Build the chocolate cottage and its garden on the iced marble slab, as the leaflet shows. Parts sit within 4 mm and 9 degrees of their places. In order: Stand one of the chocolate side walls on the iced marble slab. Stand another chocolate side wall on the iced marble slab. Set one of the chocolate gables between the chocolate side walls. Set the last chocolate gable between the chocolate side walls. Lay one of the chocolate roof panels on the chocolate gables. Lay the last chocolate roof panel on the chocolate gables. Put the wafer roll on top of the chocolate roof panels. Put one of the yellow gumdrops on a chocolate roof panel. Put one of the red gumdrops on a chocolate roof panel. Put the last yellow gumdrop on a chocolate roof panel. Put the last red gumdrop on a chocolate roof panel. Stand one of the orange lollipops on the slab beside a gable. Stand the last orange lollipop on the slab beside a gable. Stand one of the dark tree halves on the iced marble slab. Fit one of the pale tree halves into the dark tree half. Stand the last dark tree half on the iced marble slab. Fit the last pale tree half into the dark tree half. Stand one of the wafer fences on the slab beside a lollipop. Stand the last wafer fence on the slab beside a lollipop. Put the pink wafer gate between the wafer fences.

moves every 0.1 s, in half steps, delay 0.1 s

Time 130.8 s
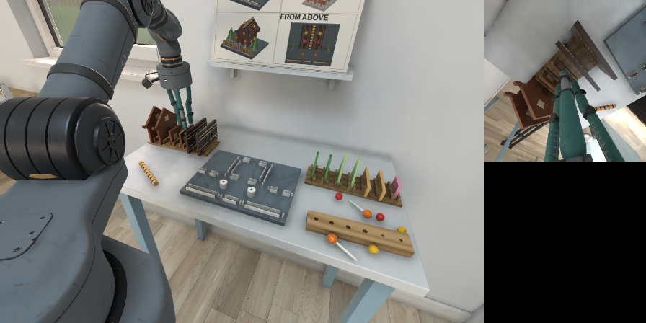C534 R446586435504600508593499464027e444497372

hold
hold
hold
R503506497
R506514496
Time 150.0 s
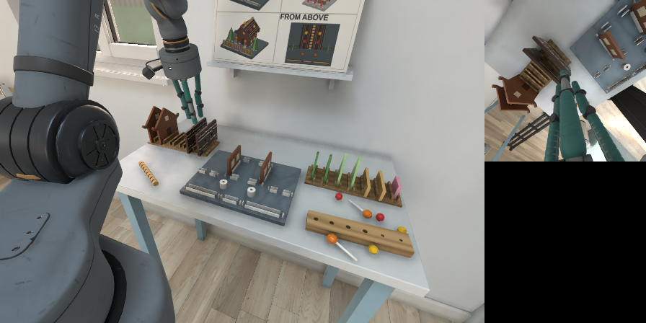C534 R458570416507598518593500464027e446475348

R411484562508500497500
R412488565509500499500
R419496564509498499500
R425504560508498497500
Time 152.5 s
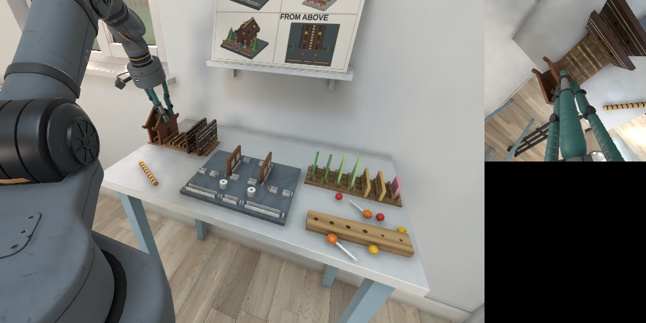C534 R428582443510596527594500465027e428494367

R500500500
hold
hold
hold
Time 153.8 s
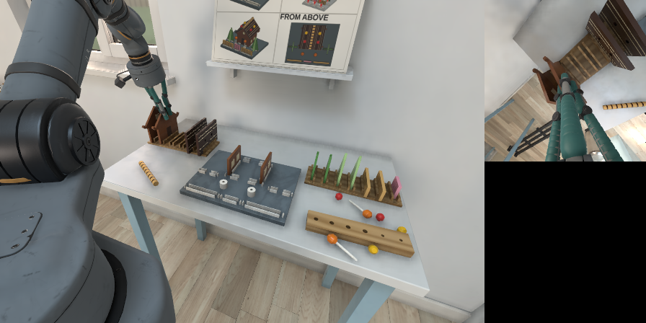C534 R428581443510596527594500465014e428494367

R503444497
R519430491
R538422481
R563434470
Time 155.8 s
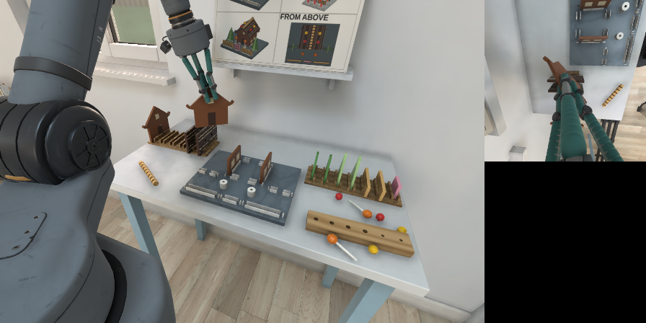C534 R474557420527596509531500405014e446480355

R542502478498536499500
R543502479501534498500
R542502477500534500500
R542502477500536500500
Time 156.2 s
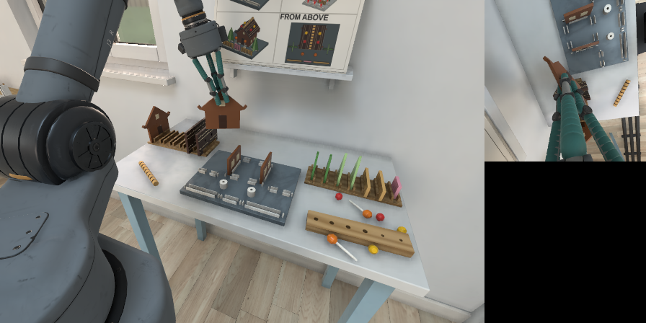C534 R485558415529596500501500400014e452482357

R542504478500536500500e520516510
R540506478500536500500
R540508478498534499500
R548514474499530497500
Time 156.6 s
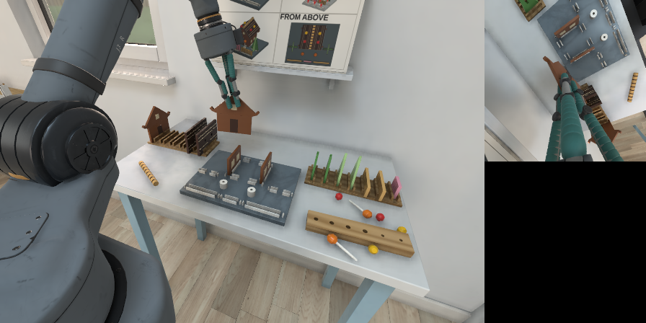C534 R493559411528596493476500403014e455485359

R554526470501524498500
R558544466500514500500
R554558464
R539560473
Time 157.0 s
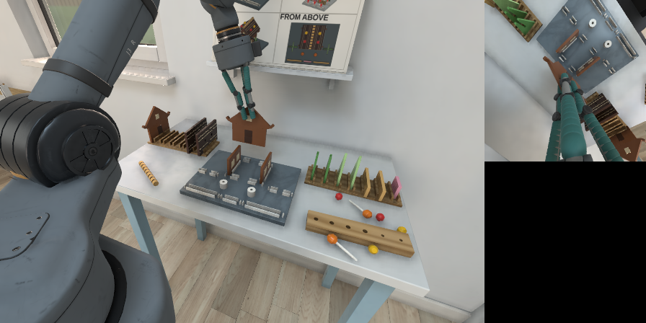C534 R505567404527596488462499407014e462487359

R520548484
R506528492
R502514496
R501506498
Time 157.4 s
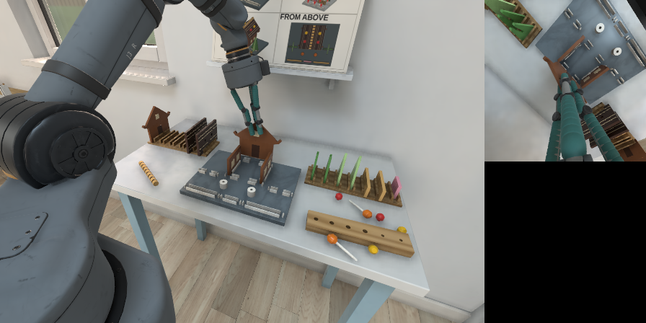C534 R509576401527596489463500407014e464489358

R500504500
R498502499
hold
hold
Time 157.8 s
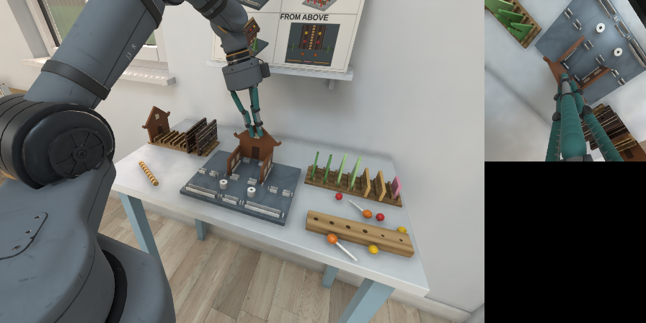C534 R509577400527596489463499407014e465489358

hold
R497500497
R495502491
R496504494
R499506497
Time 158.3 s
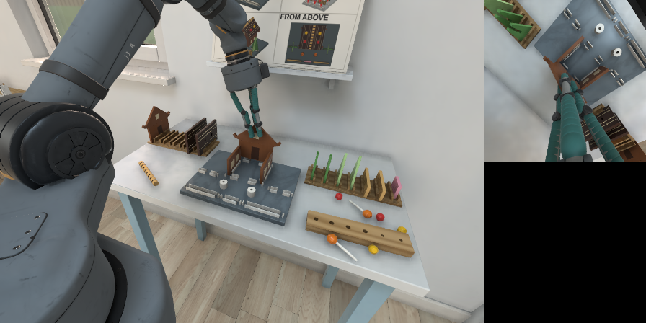C534 R509578400527596489463500407014e464488358

R502510501
R500514500
R498512499
R498506499
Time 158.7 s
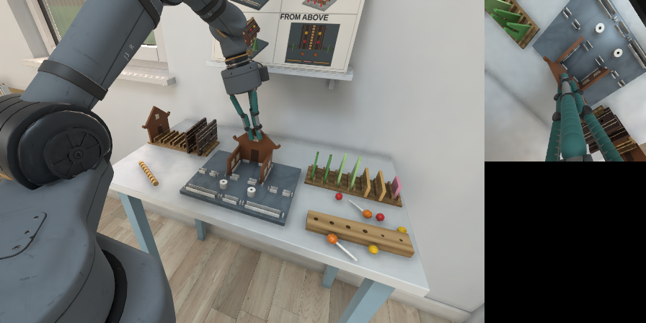C534 R509580399527596488463499407014e464489358

R500502500
hold
R500500500
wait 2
R500500500501500498514
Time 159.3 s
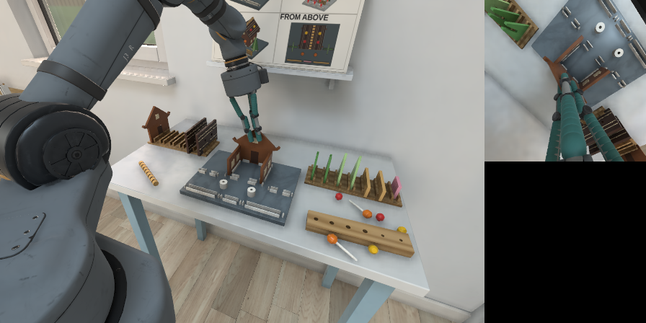C534 R508581399527596489463499407014e464489358

R500500500503500499510
hold
hold
hold
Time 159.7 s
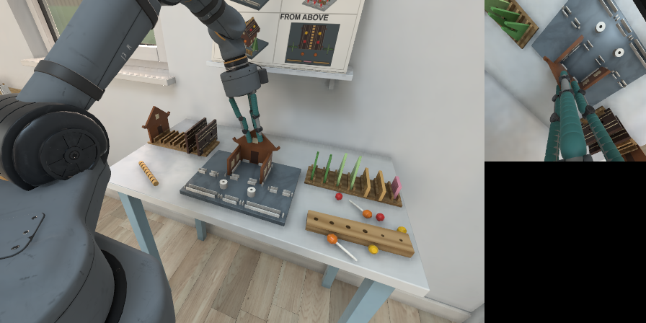C534 R508581399527596490463501407024e463489358

hold
R497488501500500500503
R492472503
R488460504
R485452505497498501500
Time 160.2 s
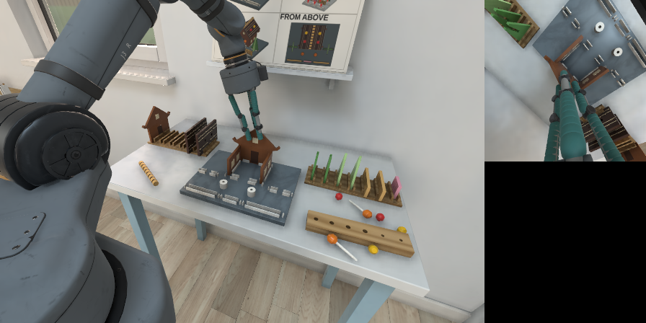C534 R508578400527596490463501407027e463488357

R485448505497494501500
R487442505500488500500
R477430508500478500500
R465418511500468500500
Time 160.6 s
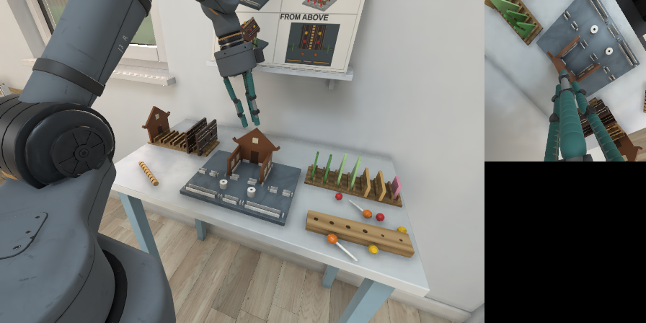C534 R505566401528596491467500405027e461483355

R451422518498464499500
R439430522498464499500
R426444527497464501500
R416456530499464502500
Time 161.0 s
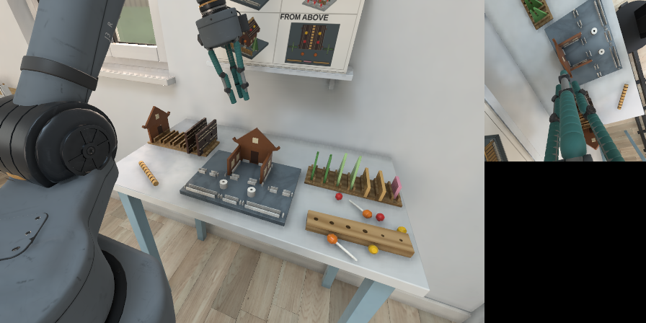C534 R494549404530595498493500400027e454477350

R411468530500464500500
R410478529500464500500
R406486532499464502500
R407492535499464502500
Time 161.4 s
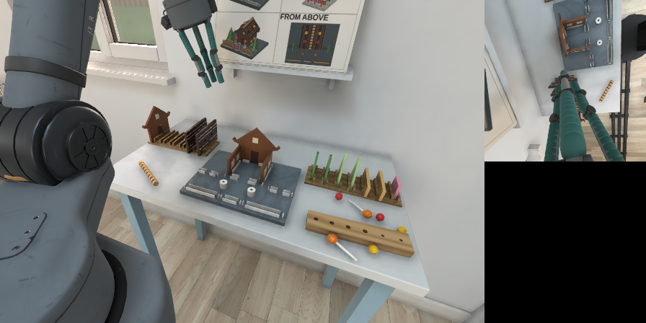C534 R475541411529595506521500402027e445475348

R407498535500464500500
R406502532500464500500
R405506534500464500500
R407510537500462500500
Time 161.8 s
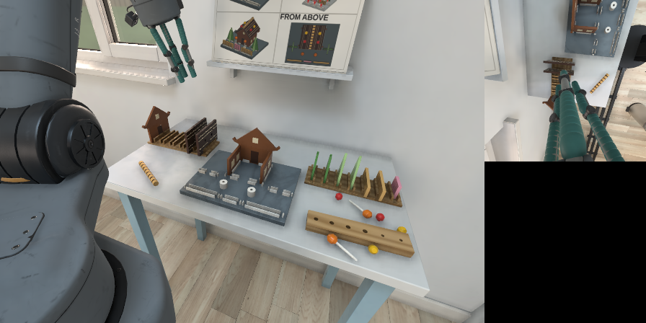C534 R454540418526596513547499412027e437476350

R412518539500462500500
R416526541501464503500
R419536544501464503500
R424546546502464501500
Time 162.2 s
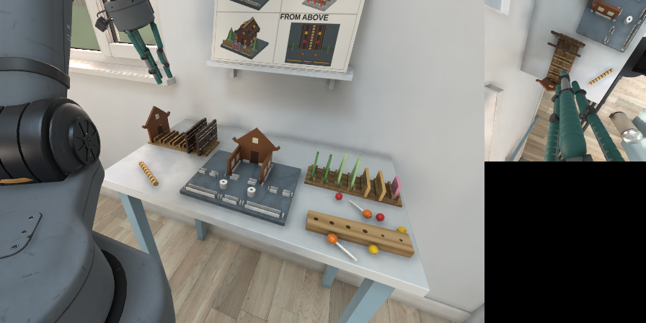C534 R434544426521596520570499429027e429480354

R436558549502462501500
R447566549502462501500
R465572546501466503500
R478574543501468503500
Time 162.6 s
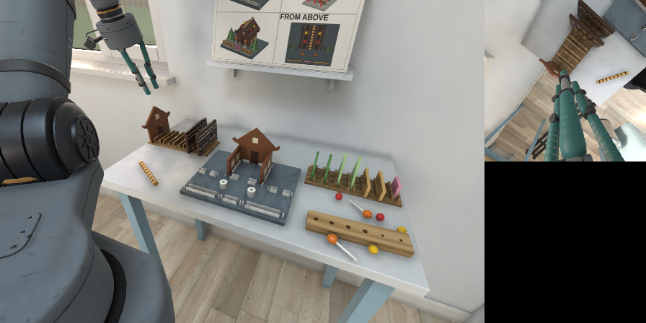C534 R418559437514596525589499454027e423490363

R491558533502480501500e497526518
R499538519e495518511
R501516509e500508504
Re503500499
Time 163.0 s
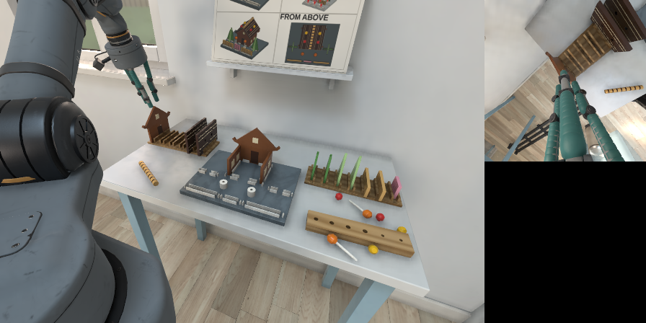C534 R416570443511596526594499465027e422495366

hold
R502500501
hold
hold
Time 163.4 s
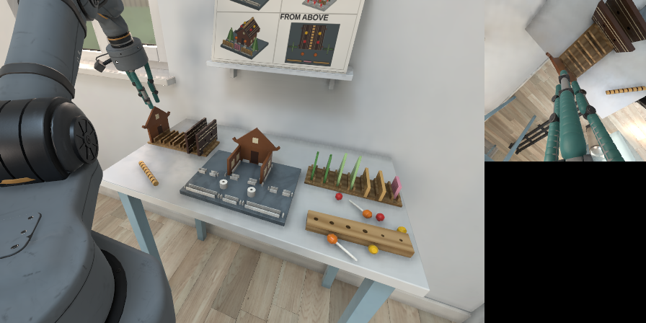C534 R416570443511596527594499465027e422495366

R502506501
R501512503
R501522507499500502500
R502530510
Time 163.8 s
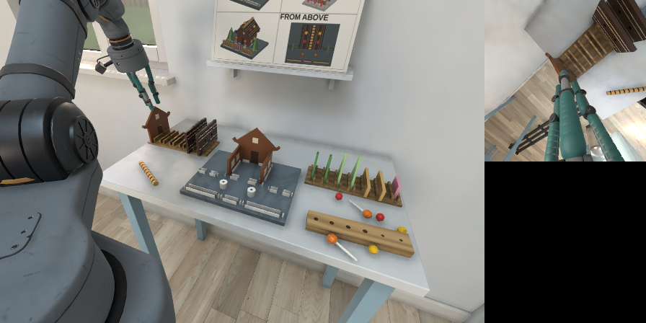C534 R416572444511596527594499465027e422495367

R506536511
R504538510502500501500
R502534510
R501524507
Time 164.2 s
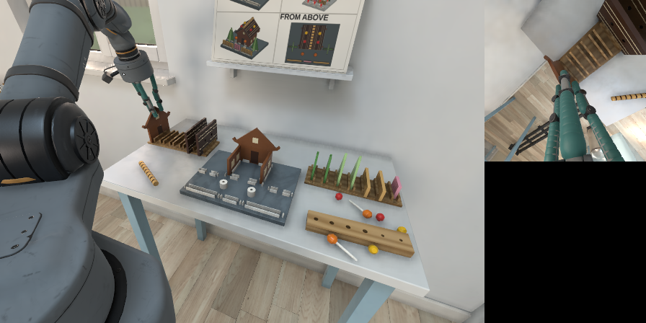C534 R417580446510596527594500465027e423499369

R502514505
hold
hold
hold
R500500500500500500483
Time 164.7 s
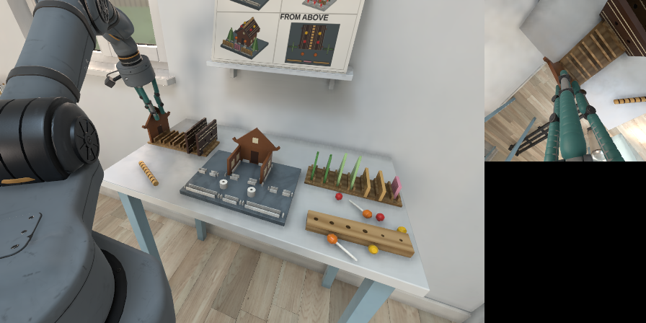C534 R418583447510596527594500465027e423501370

hold
hold
hold
hold
